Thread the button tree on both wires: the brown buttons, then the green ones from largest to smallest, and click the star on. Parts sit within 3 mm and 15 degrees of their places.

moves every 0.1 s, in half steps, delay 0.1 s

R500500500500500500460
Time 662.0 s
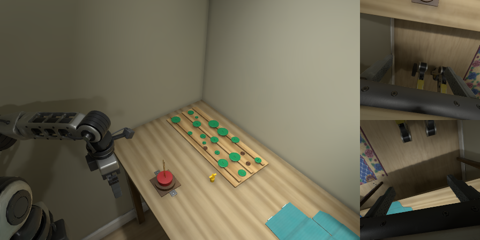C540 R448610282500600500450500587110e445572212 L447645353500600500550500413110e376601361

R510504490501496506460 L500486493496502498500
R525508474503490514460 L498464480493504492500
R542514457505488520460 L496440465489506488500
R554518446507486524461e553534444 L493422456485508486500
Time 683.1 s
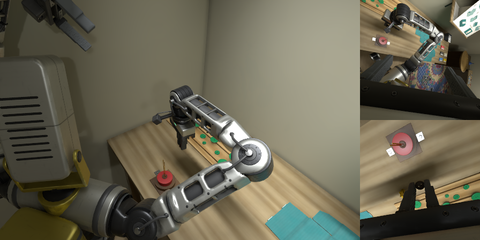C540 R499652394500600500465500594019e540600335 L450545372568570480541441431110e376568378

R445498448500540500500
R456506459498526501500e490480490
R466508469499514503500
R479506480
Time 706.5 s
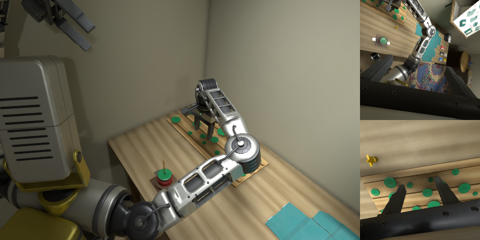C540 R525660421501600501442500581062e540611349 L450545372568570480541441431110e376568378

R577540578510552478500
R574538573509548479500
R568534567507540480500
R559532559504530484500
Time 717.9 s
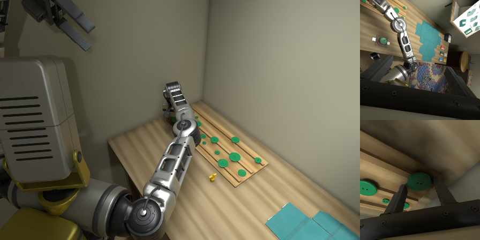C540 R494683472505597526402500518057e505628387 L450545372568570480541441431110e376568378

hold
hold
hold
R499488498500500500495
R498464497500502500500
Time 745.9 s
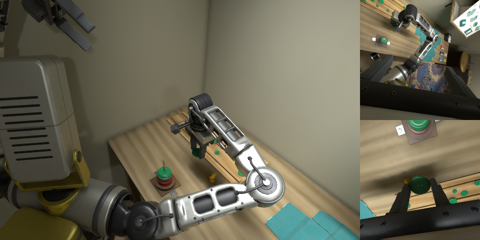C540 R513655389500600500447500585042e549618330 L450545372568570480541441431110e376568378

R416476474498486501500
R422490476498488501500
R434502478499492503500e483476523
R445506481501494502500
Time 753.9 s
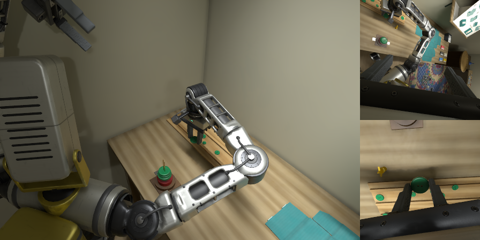C540 R512657407501600501429500570037e544616344 L450545372568570480541441431110e376568378

R431466431498486501500e499476482
R432476433498488501500e496480489
R435488438498490501500e496484493
R443498445499492503500
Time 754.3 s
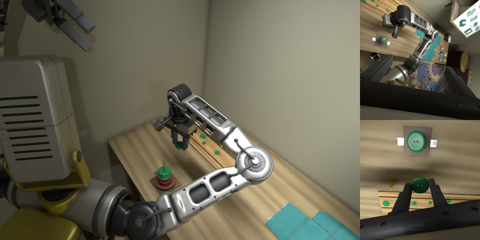C540 R497650392501600501422500562037e544612340 L450545372568570480541441431110e376568378

R453504453499494503500
R461508465498496501500
R471508473
R481506483
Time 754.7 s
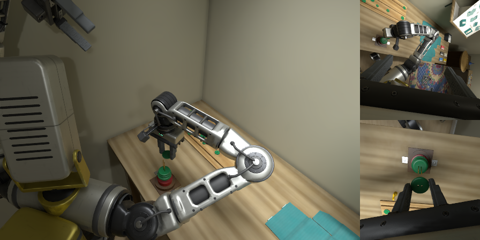C540 R487650382500600500419500559037e544610340 L450545372568570480541441431110e376568378

R491502492
hold
hold
hold
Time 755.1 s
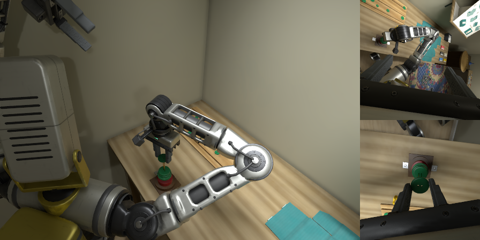C540 R484651380500600500419500559037e543609340 L450545372568570480541441431110e376568378

R501508502
R501514502
R500516500
R500516500
R500518500
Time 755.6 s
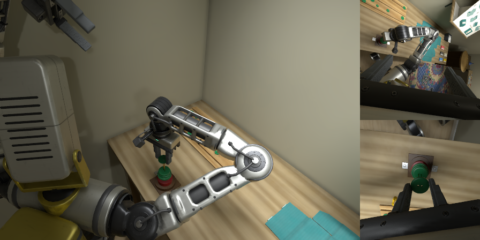C540 R484653380500600500419500559037e544610340 L450545372568570480541441431110e376568378

R502520499
R502528499
R500536500e505508497
R500542500
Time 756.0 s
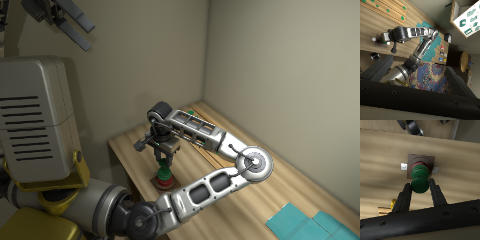C540 R485658380500600500419500559037e544612341 L450545372568570480541441431110e376568378

R500540500
R500532500
R500520500
R500510500
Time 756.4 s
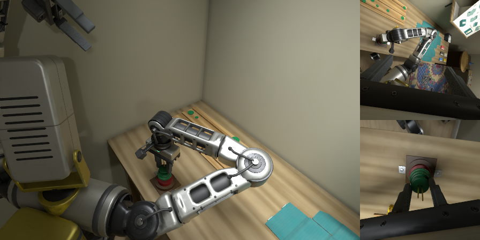C540 R484666380500600500419500559037e545615341 L450545372568570480541441431110e376568378

hold
hold
hold
R500500500500500500510
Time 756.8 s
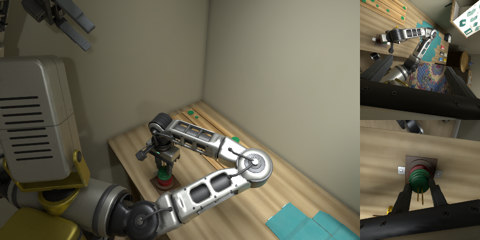C540 R484668380500600500419500559037e545616341 L450545372568570480541441431110e376568378

hold
hold
hold
R500480500
R500448500
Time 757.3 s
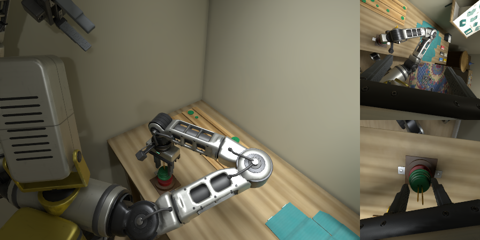C540 R484668380500600500419500559047e545616341 L450545372568570480541441431110e376568378

R505422504
R513408511500502500500e490464490
R535424526502508499500
R565460546502518499500
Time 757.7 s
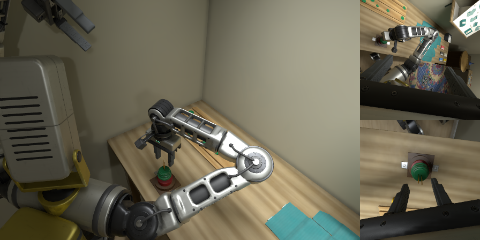C540 R486653381500600500419500559047e544610340 L450545372568570480541441431110e376568378

R587496559502528499500
R593516562502534496500
R589524560503536494500
R584530558503538494500
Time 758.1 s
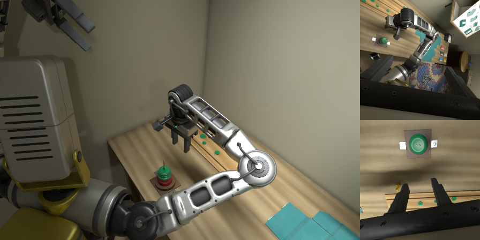C540 R502649392501600502431500573047e546613337 L450545372568570480541441431110e376568378

R580534556504538495500e502510503
R578534552504538495500
R575532551503538494500
R574534552501538495500
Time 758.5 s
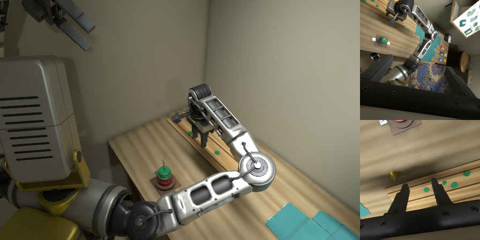C540 R519655404505600503454500589047e546615338 L450545372568570480541441431110e376568378

R575534551501540495500
R578532552503538494500
R579534554503538494500
R582536555501538495500
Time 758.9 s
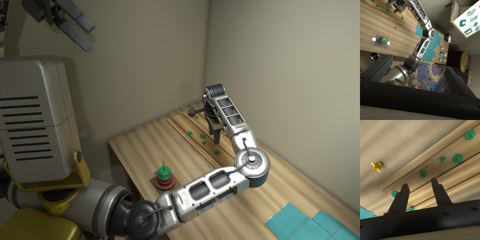C540 R536662415509600501481500598047e545618344 L450545372568570480541441431110e376568378

R580536556501536495500
R577536555501530495500
R569534548500524496500
R557532539500518496500
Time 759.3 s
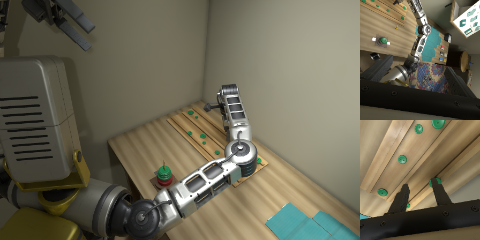C540 R553669426512599499507500600047e540621355 L450545372568570480541441431110e376568378

R543528531501512497500
R532526523501506497500
R518518515
R507510508
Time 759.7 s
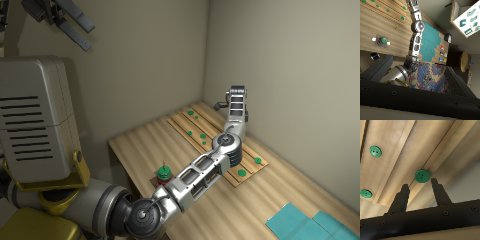C540 R563675433513599497517501599047e533625366 L450545372568570480541441431110e376568378

R501502502502500499500
R500500500
hold
R500510500
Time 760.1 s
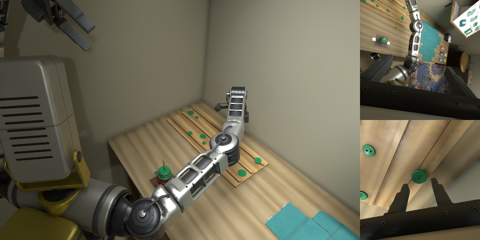C540 R564676434514599498517500599047e533626367 L450545372568570480541441431110e376568378

R500526500
R502534499
R500530500
R500518500
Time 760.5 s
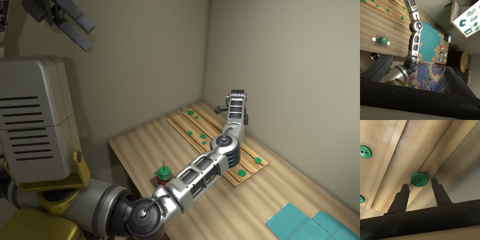C540 R564681434514599498517500599047e533628366 L450545372568570480541441431110e376568378

R500508500
hold
hold
R500500500500500500486
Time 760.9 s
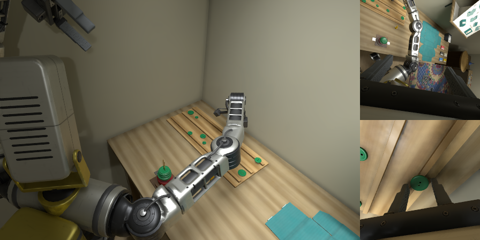C540 R564683434514599498517500599047e534629366 L450545372568570480541441431110e376568378

hold
hold
hold
R500496500
R499476498500500500494
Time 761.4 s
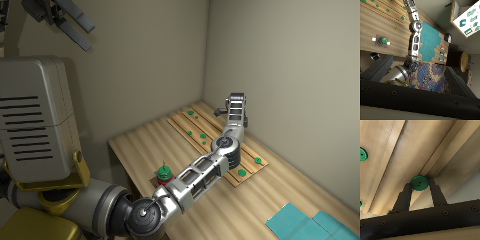C540 R564683434514599498517500599037e534629366 L450545372568570480541441431110e376568378

R493454495
R474442483500502500500
R452440468500504500500e528458452
R434448453498506501500e532460438
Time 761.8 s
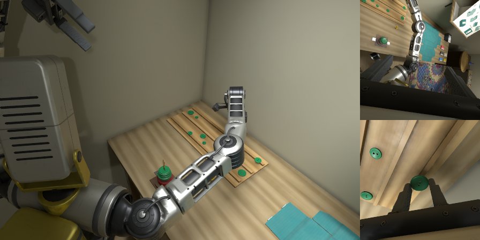C540 R560673431514599498518500598037e535624364 L450545372568570480541441431110e376568378

R420460444498506501500
R413466441498506501500
R412466439499508503500
R412468439499508503500
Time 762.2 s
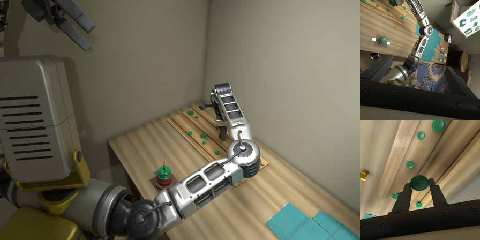C540 R543664419514599497522500597037e542618351 L450545372568570480541441431110e376568378

R412468439498508501500
R412466439498508501500
R412466439498510501500e501476477
R413468441498510501500
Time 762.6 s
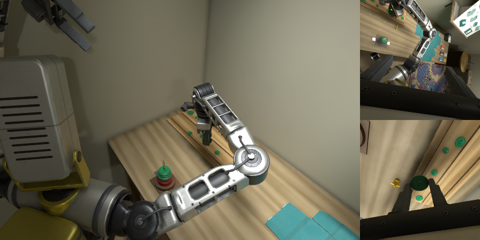C540 R524657406514599496528499596037e544615343 L450545372568570480541441431110e376568378

R413468441498508501500
R412468439499508503500
R412472439499508503500
R415484445498506501500
